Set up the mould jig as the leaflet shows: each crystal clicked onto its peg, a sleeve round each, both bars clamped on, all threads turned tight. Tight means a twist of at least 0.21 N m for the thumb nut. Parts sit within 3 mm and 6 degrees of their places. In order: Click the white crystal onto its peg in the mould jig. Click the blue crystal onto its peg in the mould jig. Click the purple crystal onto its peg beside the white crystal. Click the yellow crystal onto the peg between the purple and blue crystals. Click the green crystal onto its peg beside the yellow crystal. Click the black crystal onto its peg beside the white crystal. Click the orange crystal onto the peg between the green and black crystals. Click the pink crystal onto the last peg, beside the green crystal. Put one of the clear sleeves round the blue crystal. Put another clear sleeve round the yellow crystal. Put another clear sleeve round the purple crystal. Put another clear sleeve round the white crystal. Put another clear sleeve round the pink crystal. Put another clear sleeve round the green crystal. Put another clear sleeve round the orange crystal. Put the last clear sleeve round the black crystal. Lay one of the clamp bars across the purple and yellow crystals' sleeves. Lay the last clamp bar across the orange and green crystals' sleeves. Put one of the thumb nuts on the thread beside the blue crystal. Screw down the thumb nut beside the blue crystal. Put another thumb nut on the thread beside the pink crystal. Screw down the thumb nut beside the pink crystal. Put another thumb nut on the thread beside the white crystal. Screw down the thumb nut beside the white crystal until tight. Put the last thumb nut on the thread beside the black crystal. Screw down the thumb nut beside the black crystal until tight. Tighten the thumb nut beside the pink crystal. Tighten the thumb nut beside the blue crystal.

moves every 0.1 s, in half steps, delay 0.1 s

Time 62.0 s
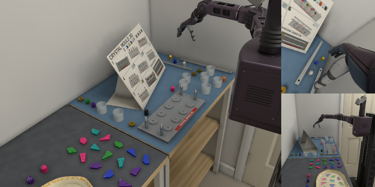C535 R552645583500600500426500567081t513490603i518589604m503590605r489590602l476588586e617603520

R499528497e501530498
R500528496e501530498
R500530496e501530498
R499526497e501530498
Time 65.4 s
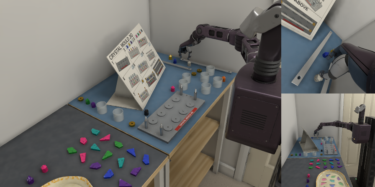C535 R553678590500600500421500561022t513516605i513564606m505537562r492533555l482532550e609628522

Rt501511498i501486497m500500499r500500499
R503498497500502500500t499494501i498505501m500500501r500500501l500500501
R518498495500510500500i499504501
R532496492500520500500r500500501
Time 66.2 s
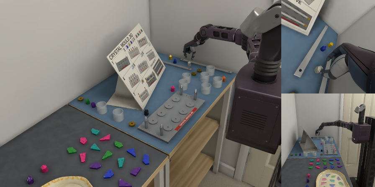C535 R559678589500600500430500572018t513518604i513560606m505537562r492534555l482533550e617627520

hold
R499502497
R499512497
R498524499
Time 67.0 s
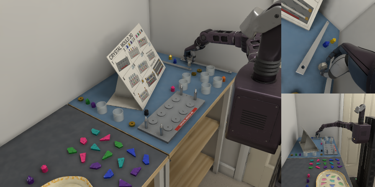C535 R560686589500600500431500573018t513518605i513560606m505537562r492534555l482533550e616629520

hold
R499504497
hold
Rt500506500i500494500
hold
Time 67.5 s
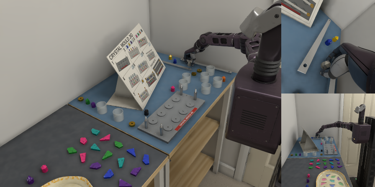C535 R560689589500600500431500572018t513518605i513560606m505537562r492534555l482533550e615630521

Rt500506500i500494500
Rt500505500i501493500
Rt500505500i501494500
Rt500505500i501493500
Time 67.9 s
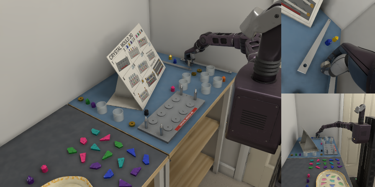C535 R560689589500600500431500572008t513525605i513553606m505537562r492534555l482533550e615630521

Rt500504498i500495498
Rt501509497i501491496m500500498r500500498l500500498
Rt501512496i501489495m500500497
Rr500500497l501500498
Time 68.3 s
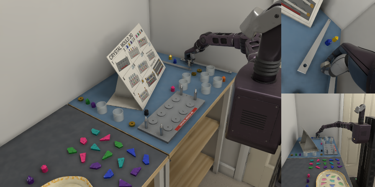C535 R560689589500600500431500572006t513525605i513551605m505537561r492534555l482533549e615630521

Rm500500497l501500498
Rm500500497r500500498
Ri502490497r500500498l500500498
hold
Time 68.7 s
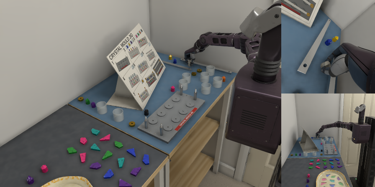C535 R560689589500600500431500572006t512526605i513551605m505537558r492534552l483533547e615630521

Rm500500497r500500498l500500498
R498482495500496500500
R495452491500486500500i501489497r500500498l500501498
R484430477500476500500t502511497m500500498r500501498
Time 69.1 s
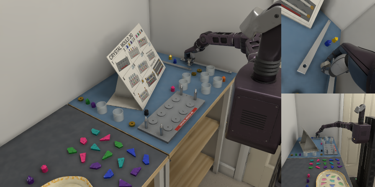C535 R559687589500600500430500571006t512526604i514551605m506537555r492534550l482533545e615630521

R468420459500468500500
R452428441500464500500
R441446427498462499500
R435468416498462499500m500501499r500501499l500501499
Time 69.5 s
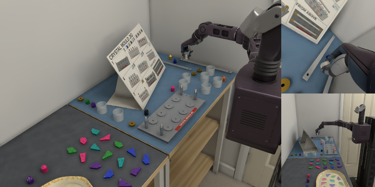C535 R552672580500600500415499553006t513526605i513551606m506537553r492534548l482534544e618626520

R434484409500462500500
R438494404500462500500
R442498399500462500500
R448500396498462499500
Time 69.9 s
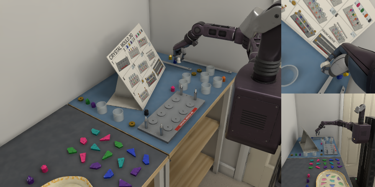C535 R539669562500600501404500528006t513526605i513551606m506538552r492535547l482535543e618626520

R458500393498462499500
R466500390497462501500
R476500388497462501500
R483500387498464499500
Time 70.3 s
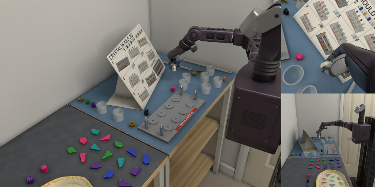C535 R531669540500600501400500502006t513526605i513551606m506538552r492535547l482535543e617626520

R490502386500462500500
R496502386499462502500
R501504386497464501500
R503514396498466499500
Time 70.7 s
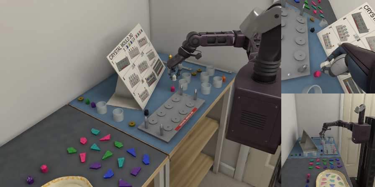C535 R529669517500600501403500475006t513526605i513551606m506538552r492535547l482535543e618627520

R504530412498470499500
R503544440498480499500e494496504
R501552470498490499500e492494503
R500542491e495496502
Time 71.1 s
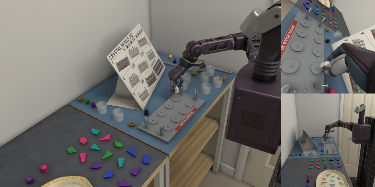C535 R530676502500600501409500458006t513526605i513551606m506538552r492535547l482535543e616627521

R501522498e498504499
R501504498e503502499
hold
hold
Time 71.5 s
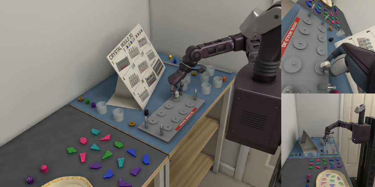C535 R530680501500600500410500457006t513526605i513551606m506538552r492535547l482535543e615627521

R498508499
R497518501
R497520501
R498514499
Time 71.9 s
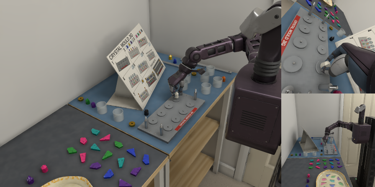C535 R530682502500600500409500457006t513526605i513551606m506538552r492535547l482535543e615628521

R499508497
hold
hold
hold
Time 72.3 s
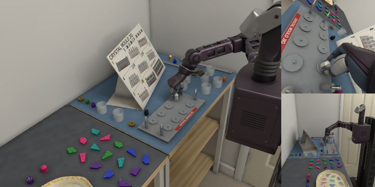C535 R530684502500600500409500457006t513526605i513551606m506538552r492535547l482535543e615628521

R499504497t503517494i503484494m500500501r499501500
R499508497t504521492i504480491
R499510497i504479491
R501514498t503522492
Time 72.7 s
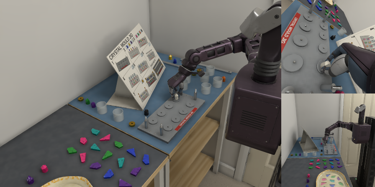C535 R530684502500600500409500458005t513526604i513550605m506538553r491536547l482535543e615629521

R501518498m500500499r500500499
R501520498
R501512498
R501504498
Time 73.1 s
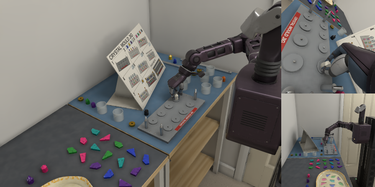C535 R530685502499600501409500458005t513526604i513550605m506538552r491536547l482535543e615629521

R501496498
R501492498
Rt502521492i504479491
hold
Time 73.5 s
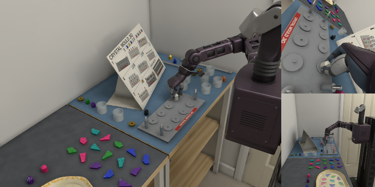C535 R530685502500600500409500458005t513527604i513551605m506538552r491536547l482535543e615629521

hold
R502498496
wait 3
Rt501513496i502487495
R499494497t500502499i500498499
R499492497t500498500i500502500
Rt500496500i500503500
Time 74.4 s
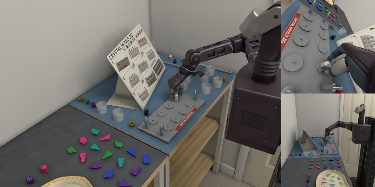C535 R530684502500600500409500458006t513526605i513551606m506538552r491536547l482535543e615629521

Rt500494500i500506500m500500501r500499501l500500501
Ri500506500m500500502l500500502
Rt500498500i500504500m500499507r500499505l500499503
Ri500501500m500499507r500499504l501498505
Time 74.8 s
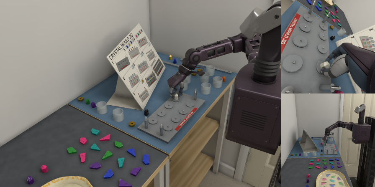C535 R530684502500600500409500458014t513520605i513557606m506538553r491535548l481535544e615628521

Rt500501500m500499506l500499503
Rm500500504r500498503l500500502
R500488500502502501500t500498500i500502500r500499503l500500501
R500460504504508502500
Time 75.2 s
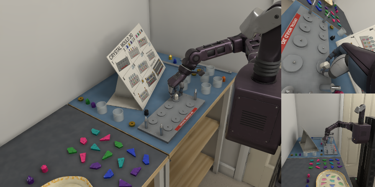C535 R530684502500600500409500458014t513521605i513558606m506536561r491534552l481534548e615628521

R503434517507516503500l501500501
R505420537511522505500r500501501
R507424562514526504500t500499500l500500501
R509442583514526504500
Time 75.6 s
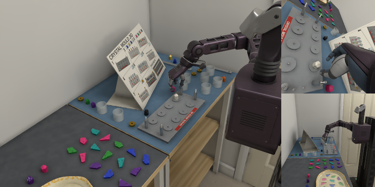C535 R530672506498600505406500467017t512519605i513560606m506537562r491533555l482534549e618625520

R511462597513524501500
R510478603513524501500
R511490608514526502500
R511498608514526502500
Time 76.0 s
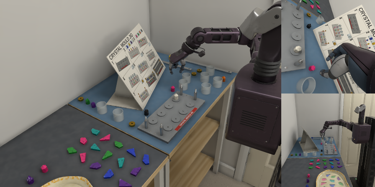C535 R533663526498599514401500484018t512518605i513560606m506537562r491534555l482533549e622624519

R510500610515526500500
R511500608516526498500
R509500607516526498500
R508500609516526498500
